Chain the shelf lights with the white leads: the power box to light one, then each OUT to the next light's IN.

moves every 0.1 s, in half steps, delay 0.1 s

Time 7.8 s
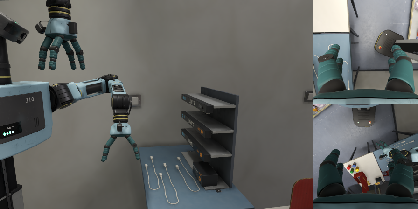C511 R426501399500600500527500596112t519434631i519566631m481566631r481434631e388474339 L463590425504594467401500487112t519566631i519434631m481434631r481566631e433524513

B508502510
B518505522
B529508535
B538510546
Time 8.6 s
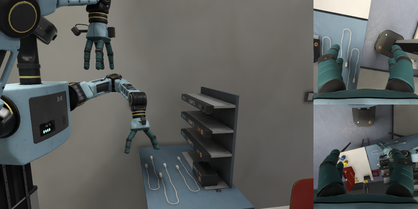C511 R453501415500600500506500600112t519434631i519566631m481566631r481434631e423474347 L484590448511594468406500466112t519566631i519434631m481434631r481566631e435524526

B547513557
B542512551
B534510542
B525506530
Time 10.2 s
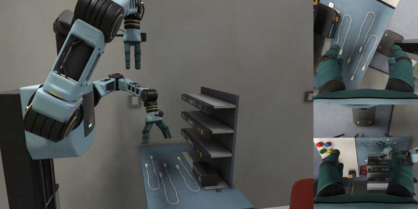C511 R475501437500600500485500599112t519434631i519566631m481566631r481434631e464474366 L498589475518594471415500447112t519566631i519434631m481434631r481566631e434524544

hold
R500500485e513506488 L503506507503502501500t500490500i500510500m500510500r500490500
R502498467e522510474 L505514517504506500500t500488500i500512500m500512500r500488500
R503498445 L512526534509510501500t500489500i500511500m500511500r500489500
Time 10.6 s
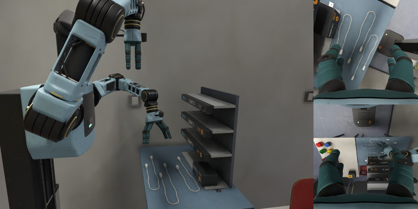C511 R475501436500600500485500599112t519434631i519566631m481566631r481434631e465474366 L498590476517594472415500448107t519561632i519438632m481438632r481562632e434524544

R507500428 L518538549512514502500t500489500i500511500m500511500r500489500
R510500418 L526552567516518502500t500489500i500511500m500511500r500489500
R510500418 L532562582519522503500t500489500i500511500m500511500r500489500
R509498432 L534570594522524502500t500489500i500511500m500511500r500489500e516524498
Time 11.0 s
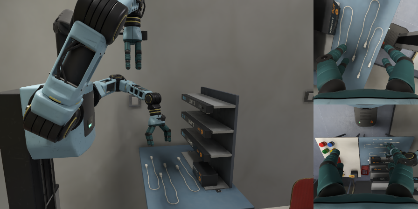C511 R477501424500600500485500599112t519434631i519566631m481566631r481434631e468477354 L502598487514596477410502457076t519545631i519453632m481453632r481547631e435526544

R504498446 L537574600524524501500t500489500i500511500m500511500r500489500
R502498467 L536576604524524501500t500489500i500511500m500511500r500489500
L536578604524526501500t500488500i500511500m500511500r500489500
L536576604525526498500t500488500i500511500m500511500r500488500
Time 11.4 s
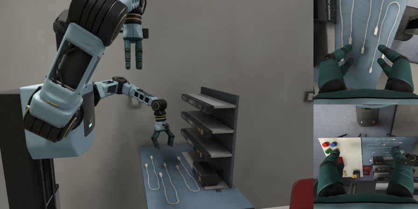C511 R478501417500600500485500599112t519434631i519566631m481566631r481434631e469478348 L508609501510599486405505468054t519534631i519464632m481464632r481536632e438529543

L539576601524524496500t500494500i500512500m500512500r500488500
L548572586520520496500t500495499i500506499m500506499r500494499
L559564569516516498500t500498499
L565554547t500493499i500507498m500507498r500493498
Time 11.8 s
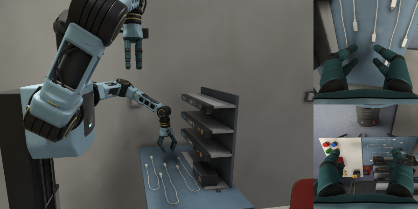C511 R478501417500600500485500599112t519434631i519566631m481566631r481434631e469478348 L515621517510599496402509482034t519524631i519475631m481475631r481525631e443532541

L567544526t500500501i500501500m500501500r500499500
L557532513504502498500t500495499i500509498m500509498r500491498
L545522505t500502501i500499501m500499501r500501501
L531514502t500502500
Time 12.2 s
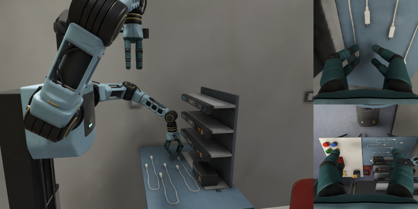C511 R478501417500600500485500599112t519434631i519566631m481566631r481434631e469478348 L525629523509600499401509486025t519521631i519479630m481479630r481521630e453537536

L522508500i500497501m500497501
R497500497 L515504500501500497500
L511502500
hold
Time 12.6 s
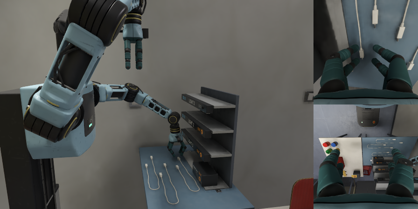C511 R478501417500600500485500599112t519434631i519566631m481566631r481434631e469478348 L529631523510599500402510486030t519523631i519477631m481477631r481523631e457539533

hold
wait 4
L497498497
R495498493 L496496495
Re493498499
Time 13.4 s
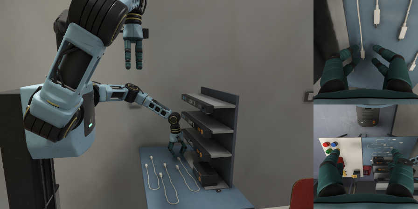C511 R478501417500600500485500599112t519434631i519566631m481566631r481434631e469478348 L529631523510599500402510486030t519523631i519477631m481477631r481523631e457539533

hold
hold
hold
hold
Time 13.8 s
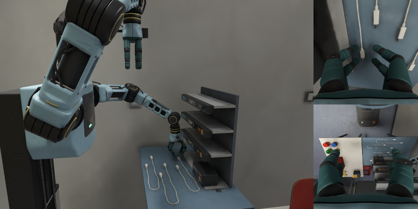C511 R478501417500600500485500599112t519434631i519566631m481566631r481434631e468478348 L529630523510599500402510486030t519523631i519477631m481477631r481523631e457539533

L504510498
L508524499500498500500
L511538500
L513544501500496500500t500495500i500505500m500505500r500495500
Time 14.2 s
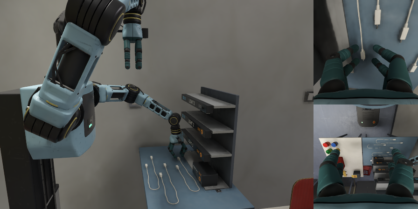C511 R478501417500600500485500599112t519434631i519566631m481566631r481434631e468478348 L530634523510599500402510485030t519523631i519477631m481477631r481523631e458541531

L509544501
L504538498t500495500i500505500m500505500r500494500
L499526498t500495500i500505500m500505500r500494500
Lt500495500i500505500m500505500r500495500
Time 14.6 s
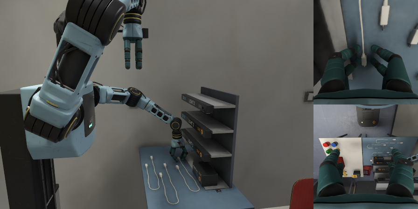C511 R478501417500600500485500599112t519434631i519566631m481566631r481434631e468478348 L532640523510600500402510484020t519518631i519482631m481482631r481518631e460545529

Lt500495500i500505500m500505500r500495500
Lt500495500i500505500m500505500r500495500
Lt500495500i500505500m500505500r500495500
Lt500495500i500505500m500500499r500501500
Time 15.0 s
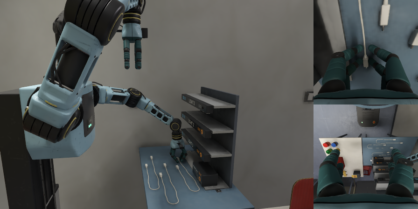C511 R477501416500600500485500599112t519434631i519566631m481566631r481434631e468478348 L531641523510599500402510484007t519511631i519488631m481486632r481513631e461546528

Lt500495500i500505500m500500499r500501500
Lt500495500i500505500
L499502498t500495500i500505500
Lt500495500i500505500m500500501
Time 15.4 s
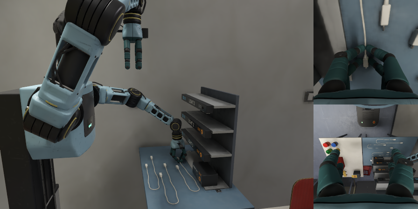C511 R478501416500600500485500599112t519434631i519566631m481566631r481434631e468478348 L532641523510600500402510484000t519506632i519492632m481486631r481514631e461546528

Lt500494499i500506499
Lt500494499i500507499
Lt500493497i500510496m500507497r500494498
Lt500486492i500522488m500520491r500481492
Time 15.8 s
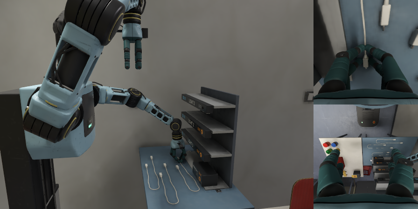C511 R477501416500600500485500599112t519434631i519566631m481566631r481434631e468478348 L532641523510599500402510484000t518505632i519492633m481486632r481514631e461546528

Lt500478486i500532478m500530483r500471484
Lt500477486i500534477m500531482r500470483
Li500534477
hold
L493490499500502500500
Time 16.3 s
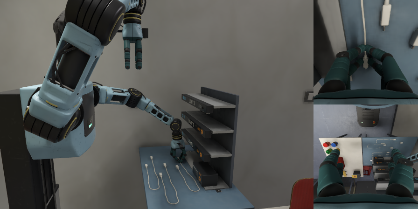C511 R478501416500600500485500599112t519434631i519566631m481566631r481434631e468478348 L532641523510599500402510484000t518503631i519493632m481488631r481511630e461546528

L486478497502506499500
L477464492502510499500
L468452485503516501500
L463454472503524503500
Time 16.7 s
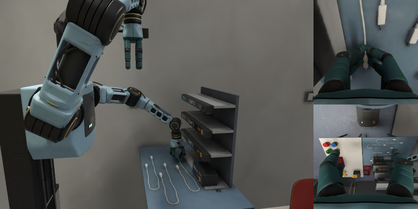C511 R478501417500600500485500599112t519434631i519566631m481566631r481434631e468478348 L530638523510599500401510487000t518503631i519493632m481488631r481511630e458543531

L457462459502530504500e482468518
L451472444502538506500
L447478435501544508500
L444480428502546510500
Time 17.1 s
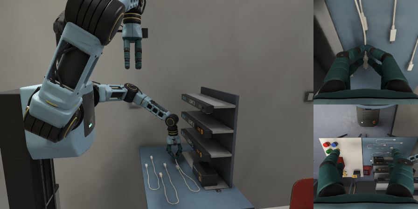C511 R477501417500600500485500599112t519434631i519566631m481566631r481434631e468477348 L524632518509600500400509502000t519503631i519493632m481488631r481511630e455539534

L444478426502548510500
L447480424503550507500
L454482424503550507500
L464488424502550506500
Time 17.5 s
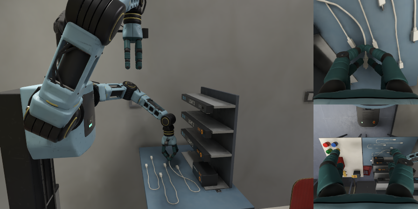C511 R478501417500600500485500599112t519434631i519566631m481566631r481434631e468477348 L514629505504600500405504531000t519503631i519493632m481488631r481511630e453535535

L473490425502550506500
L486496424503550503500e535496475
L495498424503550503500e543494467
L506502424503550501500
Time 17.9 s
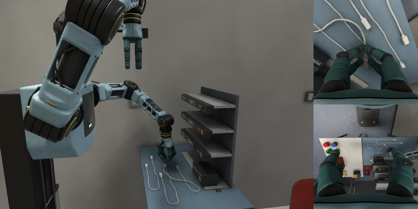C511 R478501417500600500485500599112t519434631i519566631m481566631r481434631e468477348 L511628493502600501417501556000t519503631i519493632m481488631r481511630e458535532

L514506423502550499500
L523508424502550499500
L527510424500550500500
L529510423499550498500
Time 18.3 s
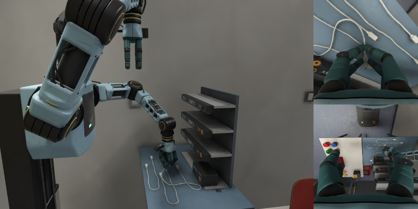C511 R478501416500600500485500599112t519434631i519566631m481566631r481434631e468477347 L513629481502600502437500577000t519503631i519493632m481488631r481511630e466536525

L529510423499550498500
L528510426501550497500e543510441
L529508428501548497500
L529510434500544496500
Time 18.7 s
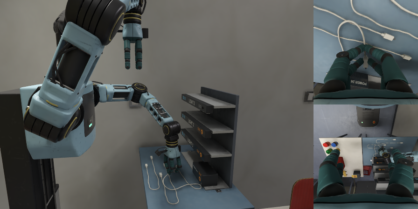C511 R478501416500600500485500599112t519434631i519566631m481566631r481434631e468478348 L518631469503600502461500592000t519503631i519493632m481488631r481511630e472538516

L531508444498540496500
L540510460499532498500
L552512479499524498500
L557514492499516498500
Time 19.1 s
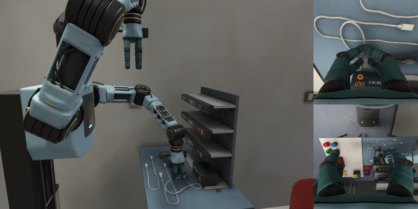C511 R478501416500600500485500599112t519434631i519566631m481566631r481434631e468478348 L524632460504600501481500598000t519503631i519493632m481488631r481511630e476541508

L555512501499512498500
L541510505
L530506505
L519504503
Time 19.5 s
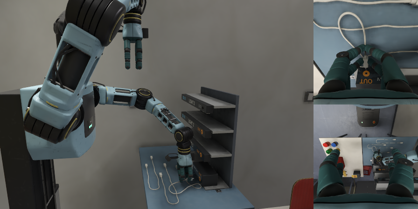C511 R478501416500600500485500599112t519434631i519566631m481566631r481434631e468478348 L532634460504600500487500599000t519503631i519493632m481488631r481511630e478544504

L512502502501502497500
L507500501
hold
hold
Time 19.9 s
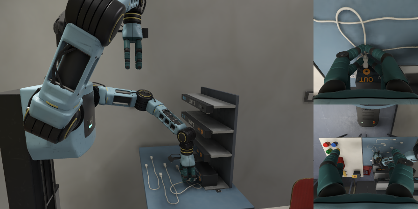C511 R478501416500600500485500599112t519434631i519566631m481566631r481434631e468478348 L535635461505600500489500599000t519503631i519493632m481488631r481511630e478545502

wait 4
L496500502
hold
hold
hold
L503502501
L508504503
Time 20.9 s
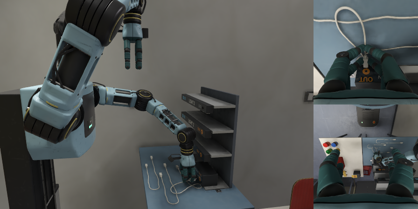C511 R478501416500600500485500599112t519434631i519566631m481566631r481434631e468478348 L535635461505600501489500599000t519503631i519493632m481488631r481511630e478545502

L512504504
L514502503
L513500501
L513498501
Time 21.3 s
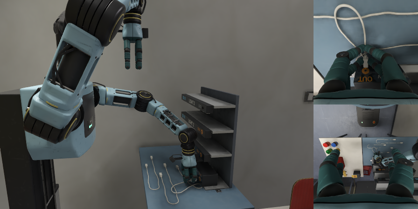C511 R478501416500600500485500599112t519434631i519566631m481566631r481434631e468478348 L538636462505600501489500599000t519503631i519493632m481488631r481511630e479547501

L509496501
L507494501
L504494500
L503494501
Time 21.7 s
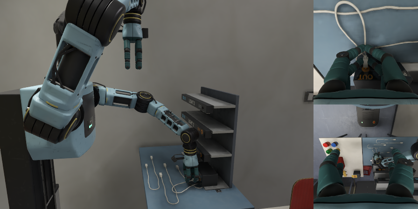C511 R478501416500600500485500599112t519434631i519566631m481566631r481434631e468478348 L539636462505600501489500599000t519503631i519493632m481488631r481511630e479547500

L503494501
L503496501
L505498502
L509498501e505500485
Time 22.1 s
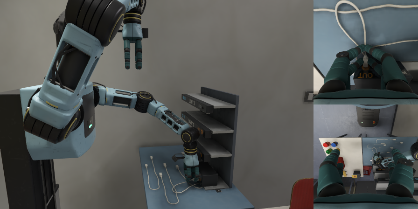C511 R478501416500600500485500599112t519434631i519566631m481566631r481434631e468478348 L540635462505600500489500599000t519503631i519493632m481488631r481511630e479547499

L512498502
L514498503
L519498503
L520500502
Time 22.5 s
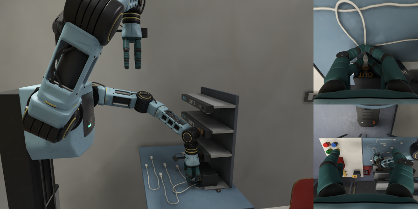C511 R477501416500600500485500599112t519434631i519566631m481566631r481434631e468478348 L541635462505600501489500599000t519503631i519493632m481488631r481511630e480547497

L517498504
hold
L506500504
L498500501
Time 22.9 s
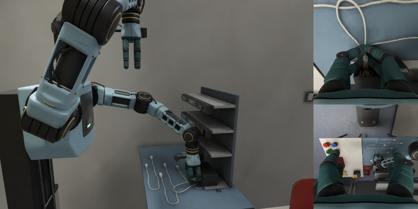C511 R477501416500600500485500599112t519434631i519566631m481566631r481434631e468478348 L542635462505600500489500599000t519503631i519493632m481488631r481511630e480548496

L494500500
L494500500
L494500500
hold
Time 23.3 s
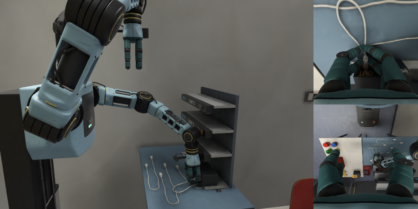C511 R478501416500600500485500599112t519434631i519566631m481566631r481434631e468478348 L541635462505600501489500599000t519503631i519493632m481488631r481511630e480547498

hold
hold
hold
hold
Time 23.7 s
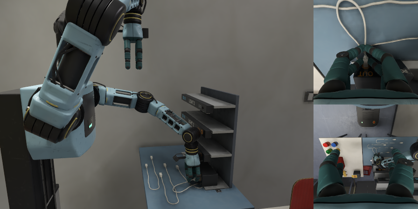C511 R478501416500600500485500599112t519434631i519566631m481566631r481434631e468478348 L541635462505600501489500599000t519503631i519493632m481488631r481511630e479547498

L497498499t500482488i500530480m500527484r500474485
Lt500495495i500514490m500514493r500487493
Lt500511499i500494497m500498499r500503499
L497498499t500516500i500486499m500492500r500509501
Lt500516501i500485500m500491500r500509501
L497498499500500500500t500509501i500489501m500492501r500508501
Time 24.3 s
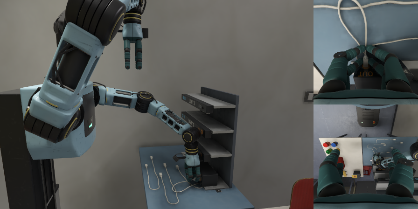C511 R478501416500600500485500599112t519434631i519566631m481566631r481434631e468478348 L541635462505600501489500599012t519515630i519487630m481484630r481516630e479547498

Lm500497501r500503501
Li500499500
L493494499r500499500
L481486497499500498500
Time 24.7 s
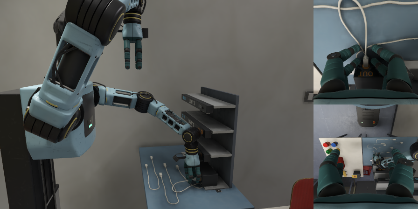C511 R478501416500600500485500599112t519434631i519566631m481566631r481434631e468478348 L541635462505600501489500599025t519520631i519480631m481479631r481521631e479547498

L466472497500498496500
L448460493500498496500
L438458495500492496500e486454549
L435464499501486497500e488458539
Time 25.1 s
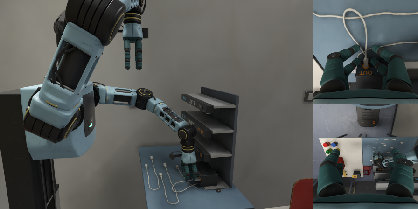C511 R478501416500600500485500599112t519434631i519566631m481566631r481434631e468478347 L535630461508600501487500599025t519520631i519480631m481480631r481520631e478541505

L434474501501476502500
L431480505500468504500
L426484509498460505500
L422486510498454505500
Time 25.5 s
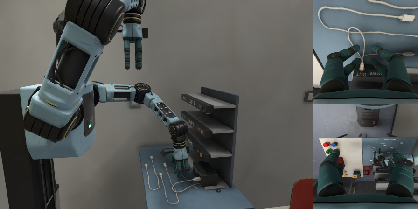C511 R478501416500600500485500599112t519434631i519566631m481566631r481434631e468477347 L524626461507600502472500596025t519520631i519480631m481480631r481520631e475536512

L424486514498452505500
L429488516498450505500e476482536
L437490521498450505500
L448490526498450505500
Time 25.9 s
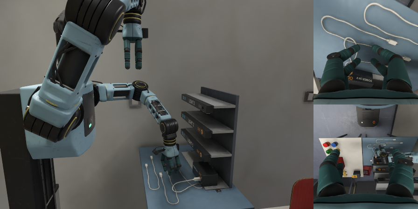C511 R478501416500600500485500599112t519434631i519566631m481566631r481434631e468477347 L512624464505600502447501585025t519520631i519480631m481480631r481520631e471533518

L458492530498450505500
L471494536498450505500
L479496539497450503500
L484496541499450503500
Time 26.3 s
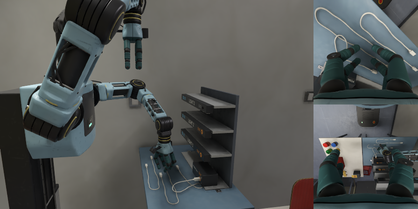C511 R478501416500600500485500599112t519434631i519566631m481566631r481434631e468477347 L507623470502600501425500566025t519520631i519480631m481480631r481520631e466533524

L487498542499450503500
L490498543499450503500e474496526
L490498543498450501500e472498527
L490496543498450501500e470496527
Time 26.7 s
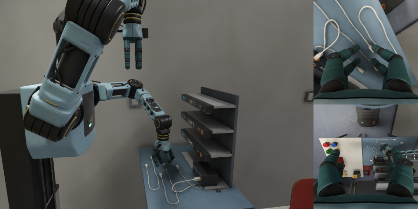C511 R478501416500600500485500599112t519434631i519566631m481566631r481434631e468477347 L506623476500600501411500546025t519520631i519480631m481480631r481520631e463533527

L490496545498450501500e471498525
L490496545498450501500
L490502545498454501500
L492508542498456501500
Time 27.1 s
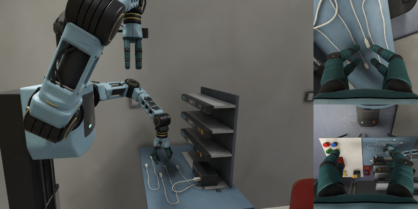C511 R478501416500600500485500599112t519434631i519566631m481566631r481434631e468478348 L504623484500600499401500516025t519520631i519480631m481480631r481520631e457532533

L494520537498462501500
L495530530500468500500
L497536525500474500500
L497538519500480500500
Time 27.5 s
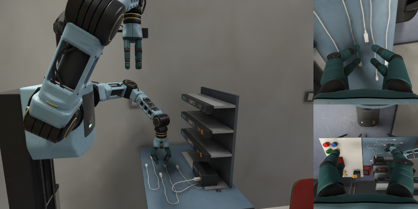C511 R478501417500600500485500599112t519434631i519566631m481566631r481434631e468478348 L503626489500600498400500499025t519520631i519480631m481480631r481520631e454534535

L507538517500484500500
L521540519500484500500
L543536519500486500500
L564526519502488499500e537516470
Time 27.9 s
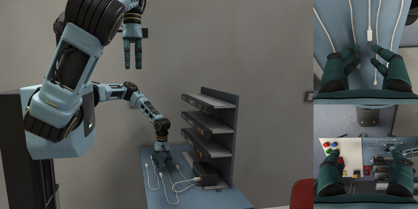C511 R478501417500600500485500599112t519434631i519566631m481566631r481434631e468478348 L506634493499600498401499488025t519520631i519480631m481480631r481520631e455538534

L580514515501492497500e545514462
L587506512501494497500e547514457
L582502510e540514460
L568500509
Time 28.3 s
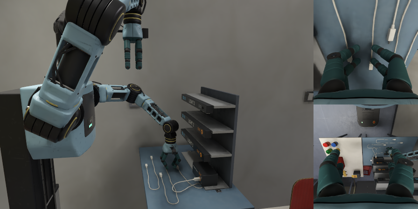C511 R478501416500600500485500599112t519434631i519566631m481566631r481434631e468477348 L520636496499600498401499484025t519520631i519480631m481480631r481520631e463540528

L550498505499498498500
L534498503
L522498502
L514498503
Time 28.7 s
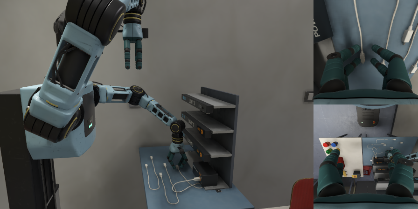C511 R478501416500600500485500599112t519434631i519566631m481566631r481434631e468477348 L527636497500600498401499483025t519520631i519480631m481480631r481520631e466542524

L509498501
hold
hold
hold
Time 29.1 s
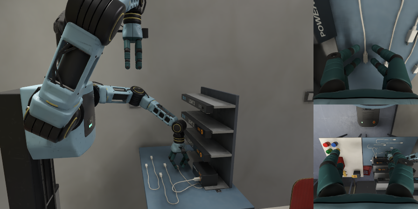C511 R478501416500600500485500599112t519434631i519566631m481566631r481434631e468477348 L528636497500600498401500483025t519520631i519480631m481480631r481520631e466543523

hold
L499510498500498500500
L501520497500496500500t500495500i500504501m500506500r500495500
L503528497500494500500
L504528498502494499500t500495500i500504500m500506500r500495500
L501520497t500495500i500506500m500506500r500495500
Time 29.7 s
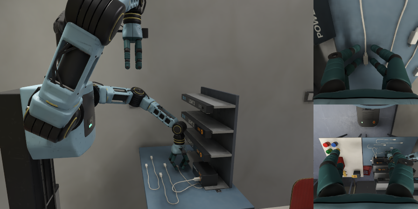C511 R478501416500600500485500599112t519434631i519566631m481566631r481434631e468477348 L529639497500600498402500481018t519516631i519483631m481484631r481516631e467545521

Lt500495500i500506500m500506500r500495500
Lt500495500m500506500r500495500
L497502499t500495500i500505500m500501500r500500499
Lt500495500i500506500r500500499
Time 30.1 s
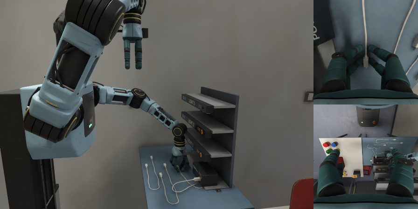C511 R477501416500600500485500599112t519434631i519566631m481566631r481434631e468477348 L529641497501600499402500479007t519511631i519488631m481487632r481514632e468546521

Lt500495500i500506500
Lt500495500i500506500
Lt500495500i500506500
Lt500494500i500507499r500499500
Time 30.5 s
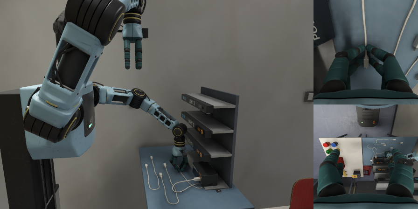C511 R478501416500600500485500599112t519434631i519566631m481566631r481434631e468477348 L529641497501600499402500479000t519507632i519492632m481488631r481515631e468546521

Lt500497499i500504498m500503499r500498500
Lt500489494i500517492m500516494r500486495
Lt500481489i500528483m500527486r500474487
Lt500476485i500535476m500533480r500468481
